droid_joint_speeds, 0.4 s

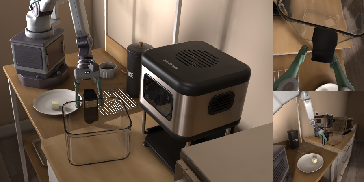R joints 37 48 113 -130 19 -27, 370 -345 884, 26 -51 -82, -89 -45 0, 66. Camera 782 -1328 1548, -21 84 -50, 96 26 4

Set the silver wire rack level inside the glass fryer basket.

[-0.47, -0.32, 0.49, 0.21, 0.44, -0.20, 0.34]
